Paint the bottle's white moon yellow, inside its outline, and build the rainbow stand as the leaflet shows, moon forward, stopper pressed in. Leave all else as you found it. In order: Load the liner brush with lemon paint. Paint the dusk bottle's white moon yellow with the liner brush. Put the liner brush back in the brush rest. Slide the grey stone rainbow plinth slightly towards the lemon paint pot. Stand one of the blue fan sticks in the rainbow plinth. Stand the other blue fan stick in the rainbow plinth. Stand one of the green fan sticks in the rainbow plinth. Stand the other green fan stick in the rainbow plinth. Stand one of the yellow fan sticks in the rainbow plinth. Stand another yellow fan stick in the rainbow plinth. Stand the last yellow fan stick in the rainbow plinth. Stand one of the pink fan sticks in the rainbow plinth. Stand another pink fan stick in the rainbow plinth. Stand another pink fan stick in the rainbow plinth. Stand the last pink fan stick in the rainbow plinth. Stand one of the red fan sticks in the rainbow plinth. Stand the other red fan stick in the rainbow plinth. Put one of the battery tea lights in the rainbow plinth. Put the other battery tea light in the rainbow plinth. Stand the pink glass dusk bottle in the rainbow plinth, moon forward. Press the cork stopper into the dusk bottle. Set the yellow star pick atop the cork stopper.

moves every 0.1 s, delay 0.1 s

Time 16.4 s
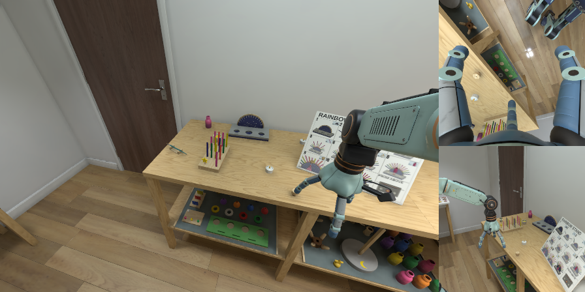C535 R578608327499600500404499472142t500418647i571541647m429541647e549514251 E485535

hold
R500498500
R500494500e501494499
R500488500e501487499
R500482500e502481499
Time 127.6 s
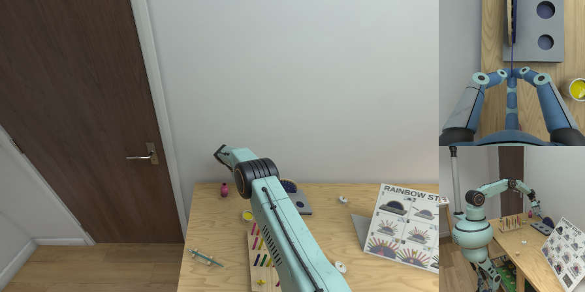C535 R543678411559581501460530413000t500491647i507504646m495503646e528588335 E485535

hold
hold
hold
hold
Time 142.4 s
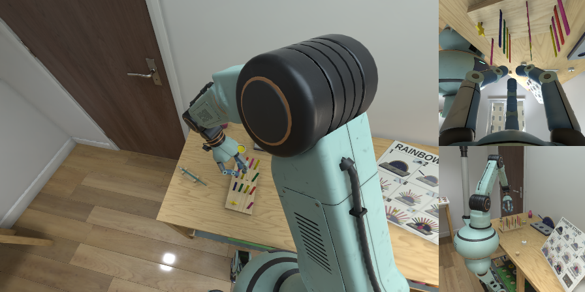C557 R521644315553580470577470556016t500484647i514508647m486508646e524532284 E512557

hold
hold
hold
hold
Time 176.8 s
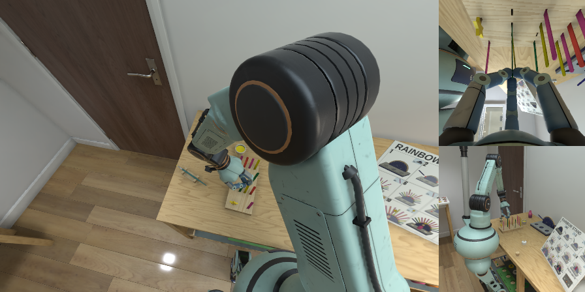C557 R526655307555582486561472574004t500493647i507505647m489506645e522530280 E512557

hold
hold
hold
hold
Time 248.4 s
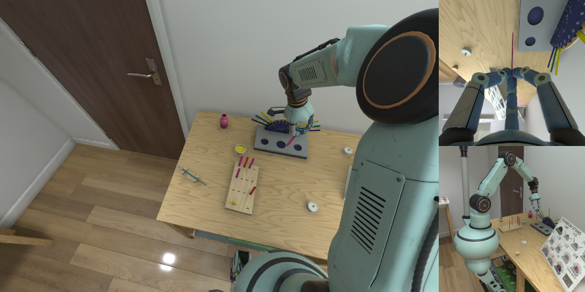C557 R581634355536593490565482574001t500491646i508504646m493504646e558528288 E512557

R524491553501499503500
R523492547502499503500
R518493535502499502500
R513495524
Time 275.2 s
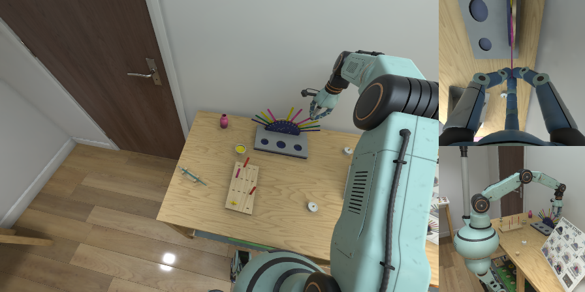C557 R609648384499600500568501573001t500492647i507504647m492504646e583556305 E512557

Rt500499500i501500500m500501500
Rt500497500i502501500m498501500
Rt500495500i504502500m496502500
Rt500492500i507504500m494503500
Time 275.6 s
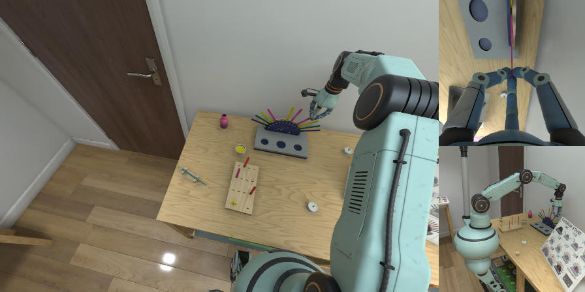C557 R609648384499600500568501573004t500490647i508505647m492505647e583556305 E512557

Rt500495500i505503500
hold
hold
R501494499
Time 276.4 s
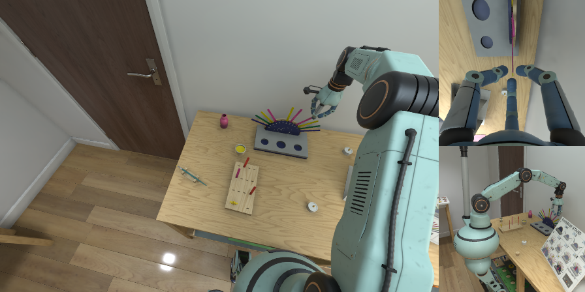C557 R608643382499600501568500573017t500484647i514508647m486508647e582553303 E512557

R462490471498504497500
R455493467498505496500
R450495465497505496500
R449499466497505496500
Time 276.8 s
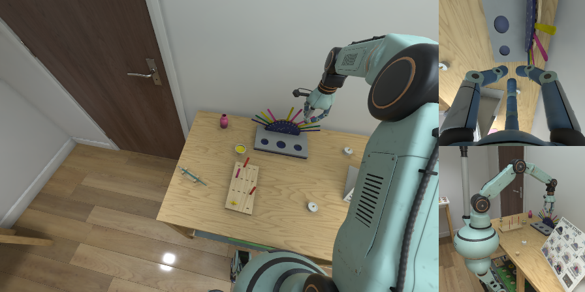C557 R594638371504600498572498569017t500484647i514508646m486508647e573537295 E512557

R448502467497505496500
R449506468497505497500
R450508469498505497500
R448511470498505496500
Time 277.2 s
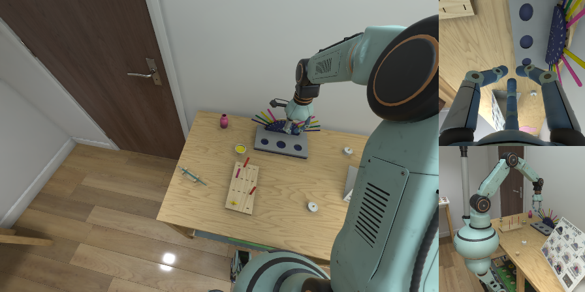C557 R572639356510599495577496564017t500484647i514508646m486508647e561527287 E512557

R449512471498505496500
R449514471498505496500
R448515470498505496500
R451515472498505497500
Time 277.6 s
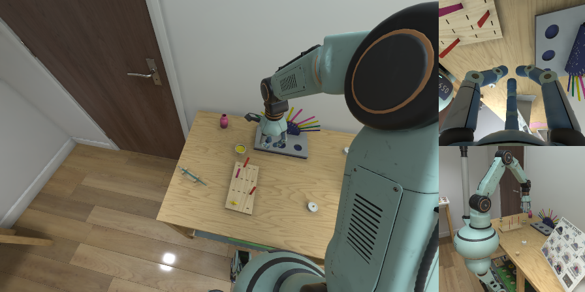C557 R553643344516598492581492559017t500484647i514508646m486508647e550524284 E512557

R453515473498505497500
R462512479498504498500
R473508484499503498500
R485505491
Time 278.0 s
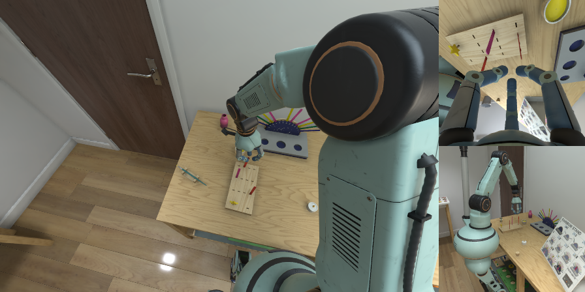C557 R531650331521597488584488553017t500484647i514508646m486508647e539525283 E512557

hold
hold
hold
hold
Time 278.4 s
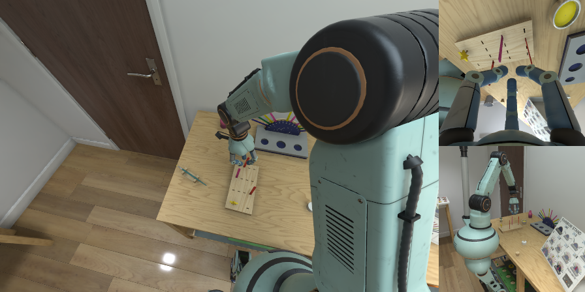C557 R527651328522597487585487552017t500484647i514508646m486508647e537526283 E512557

hold
hold
hold
hold
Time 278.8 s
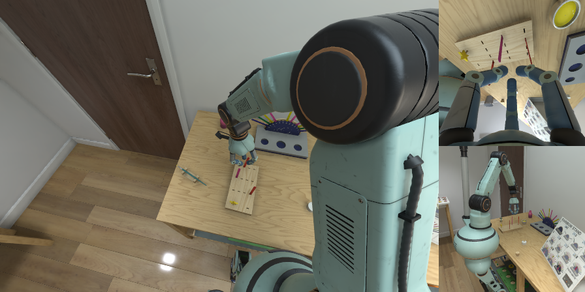C557 R527651329522597487585488552017t500484647i514508646m486508647e537526283 E512557

hold
hold
hold
R497503496500495500500
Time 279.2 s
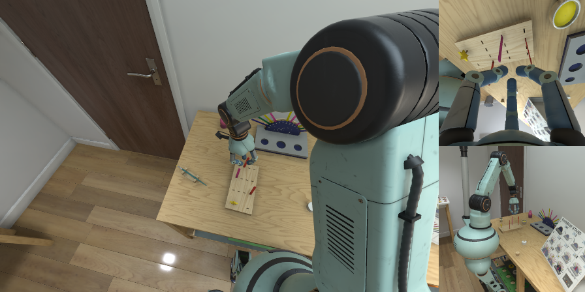C557 R527651329522597487585488552017t500484647i514508646m486508647e537526283 E512557

R495506492500490500500
R493508490500487500500
R493509491500486500500
R494511492500488500500
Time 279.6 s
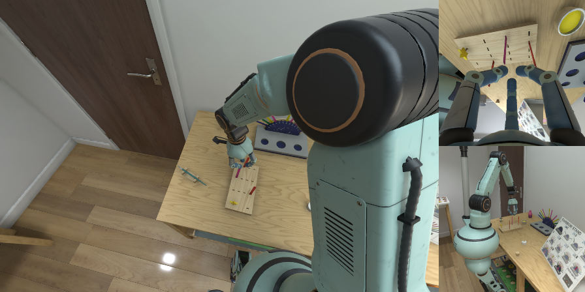C557 R525653326523597490578487562017t500484647i514508646m486508647e535526282 E512557

R496512494500491500500
R497513497500495500500
R499512499
R500508500
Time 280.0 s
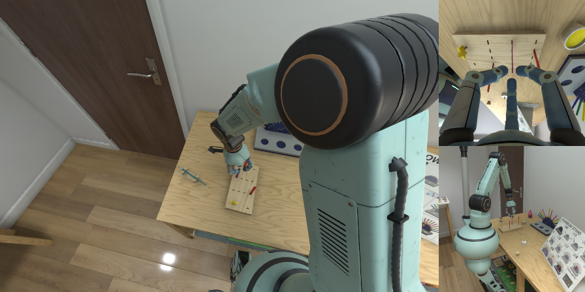C557 R523658324525597493568487572017t500484647i514508646m486508647e533527283 E512557

hold
hold
Rt500506499i496498500m504498500
hold
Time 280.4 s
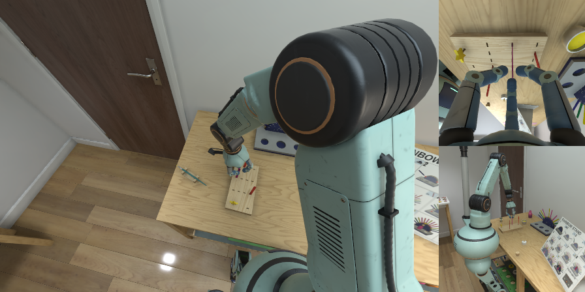C557 R523660323525597493568487572017t500484647i514508646m486508647e532528284 E512557

Rt500505500i496498500m504498500
Rt500504500i496497500m505497500
Rt500504500i496497500
Rt500505500i496497500m505497500
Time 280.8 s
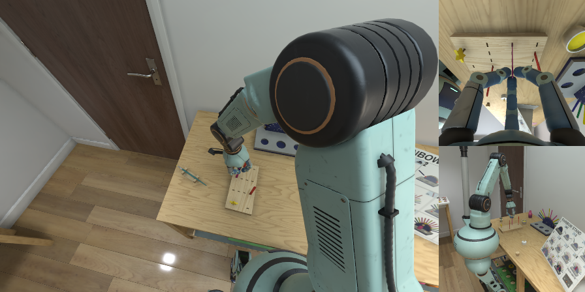C557 R523660323525597493568487572006t500490647i510506646m490506647e532528284 E512557

Rt500500499i499499499m502499499
Rt500502499i497498498m503498498
Rt500502498
hold
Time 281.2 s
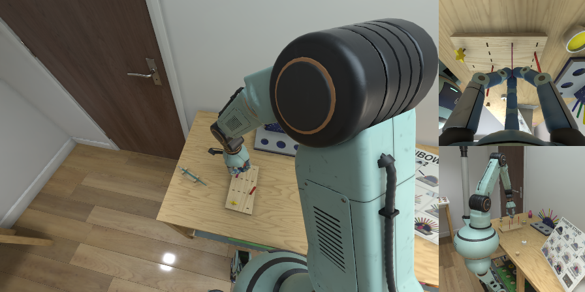C557 R523660323525597493568487572002t500491647i508505647m493504647e532528284 E512557

hold
hold
R500491500
R501483500
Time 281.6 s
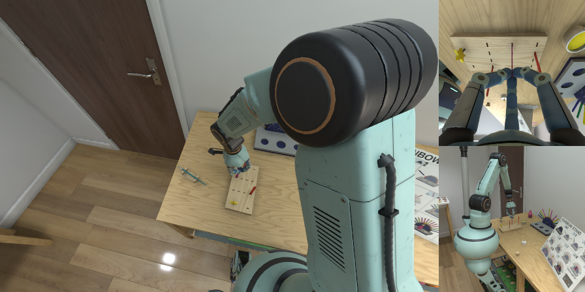C557 R523660323525597493568487572001t500492646i508505647m493504647e532528284 E512557

R501481499
R501484499
R501491500
R500497500
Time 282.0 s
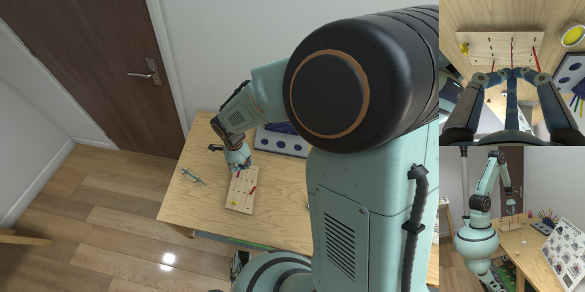C557 R524653323524597494568487572001t500492646i508505647m493504647e534524280 E512557

hold
hold
hold
hold
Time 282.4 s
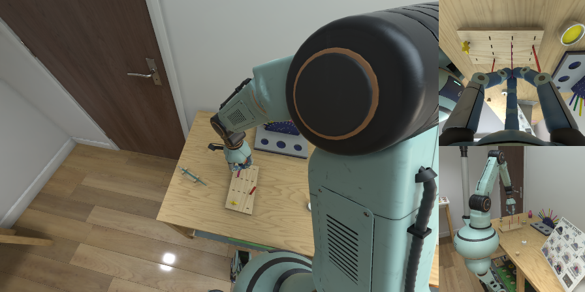C557 R524652323525597493568487572001t500492646i508505647m493504647e534524279 E512557

hold
hold
hold
hold
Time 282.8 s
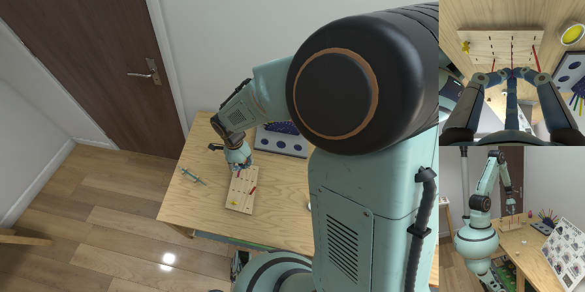C557 R524652323525597493568487572001t500492646i508505647m493504647e534524279 E512557

R511495503500500499500
R524490507500500498500
R536485515499499497500
R543482523499499496500
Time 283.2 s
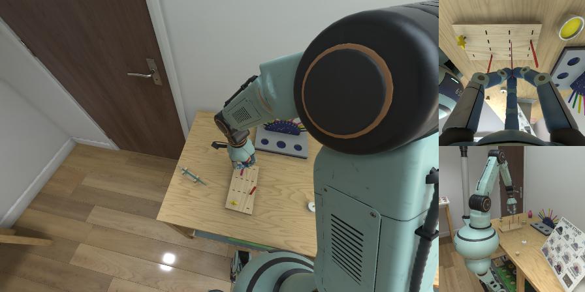C557 R528650325526596494568487572001t500492646i508505647m493504647e537523279 E512557

R544481532499499496500i498497499m501499499
R541481538499499496500
R537482545499499495500
R533484548499500495500t500502499i498498498m503499498
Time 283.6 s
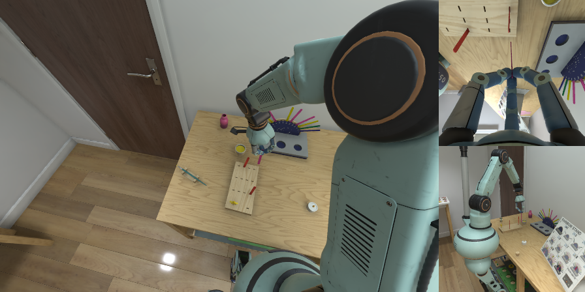C557 R547642338530595492567485573002t500492646i508504647m493504647e545523281 E512557

R530486551499500495500
R527487552500499495500
R525487553500499496500
R524487554499499496500
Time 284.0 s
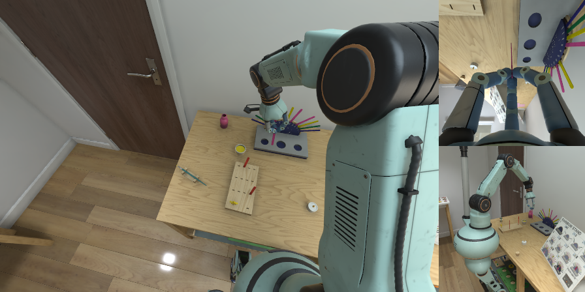C557 R558637356535593491565483574001t500492646i508504646m493504646e549532292 E512557

R523488552500499496500
R521489548500499496500
R516492535500499496500
R511495524
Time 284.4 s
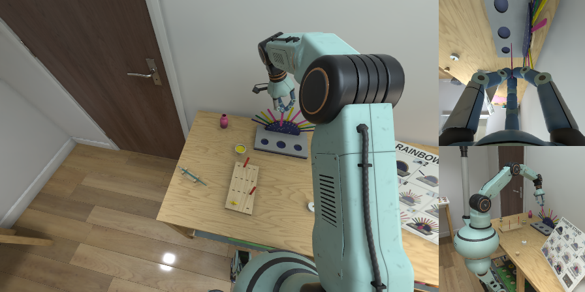C557 R570630381540591489564480575001t500492646i508504646m493504646e551548305 E512557

R505497512
hold
R500500500
hold
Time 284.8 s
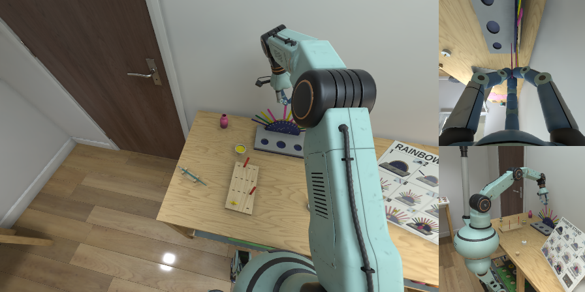C557 R573629388542590490563479575001t500492646i508504646m493504646e552555309 E512557

hold
hold
hold
hold
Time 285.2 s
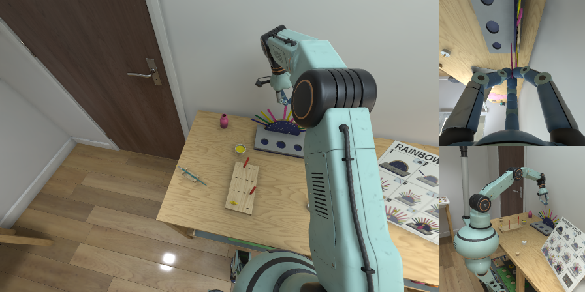C557 R573629388543590490563479575001t500492646i508504646m493504646e552555309 E512557

R503506503501500502500
R506512506502500503500
R506512506502499502500
R503509505
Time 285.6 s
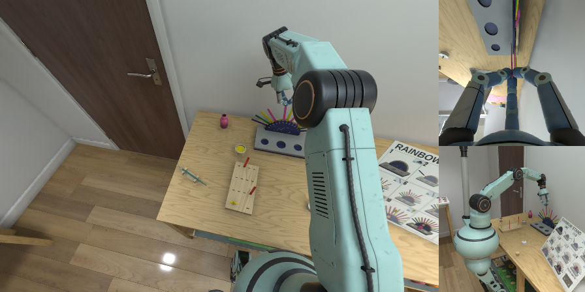C557 R574631389541591491563479575001t500492646i508504646m493504646e553556309 E512557

R501506503
R501504503
R501502503
R501502503
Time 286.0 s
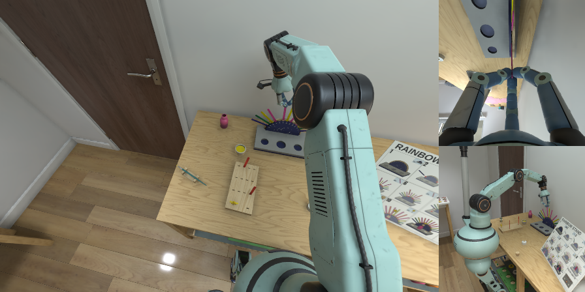C557 R575634391540591493563479575001t500492646i508504646m493504646e554558310 E512557

hold
R501503500
R501504500
R501505499
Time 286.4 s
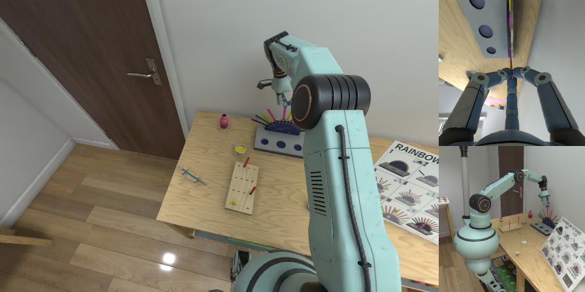C557 R575635391540591493563479575001t500492646i508504646m493504646e554559311 E512557

R501506499
R501508498
R501510498
R502509499
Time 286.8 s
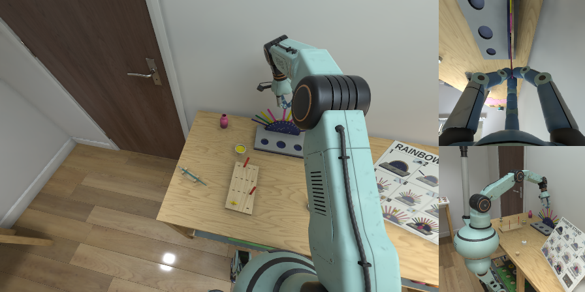C557 R576638391540591493563479575001t500492646i508504646m493504646e554559311 E512557

R501506499
hold
R500500500
hold
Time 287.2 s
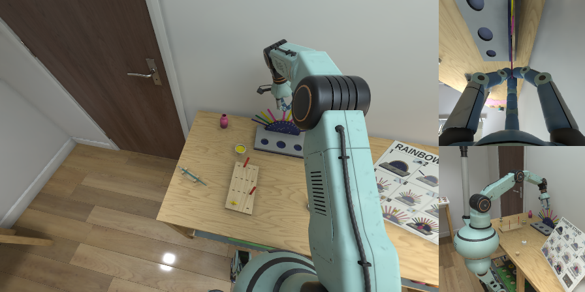C557 R576641390540591493563479575001t500492646i508504646m493504646e554559311 E512557

hold
hold
hold
hold
